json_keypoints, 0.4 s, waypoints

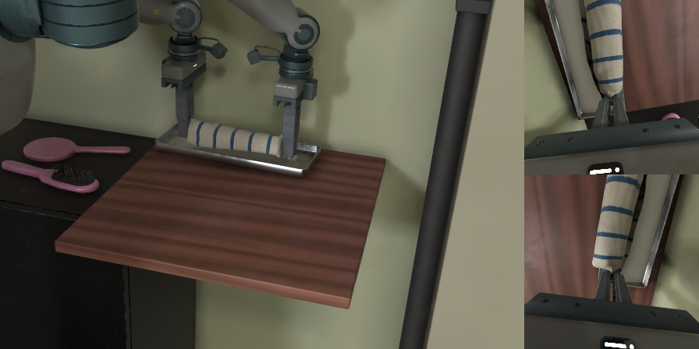R 681 -336 49, 3 0 -100, 100 -2 3, 7. L 684 -98 51, 3 0 -100, -100 1 -3, 7. Base. Camera -622 -663 641, 86 25 -44, 31 -95 5
{"right": {"points": [677.4, -336.6, 169.2, 667.4, -336.3, 48.9, 693.9, -336.7, 49.6]}, "left": {"points": [680.3, -97.1, 170.6, 670.2, -97.4, 50.2, 697.6, -97.8, 51.0]}, "base": [0.0, 0.0, 0.000]}

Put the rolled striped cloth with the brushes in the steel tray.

{"right": {"points": [709.9, -336.9, 144.3, 700.0, -336.3, 23.9, 727.6, -336.7, 24.8]}, "left": {"points": [714.2, -98.6, 144.5, 704.8, -99.3, 24.1, 732.7, -99.6, 25.2]}, "base": [0.1, 0.3, 0.000]}
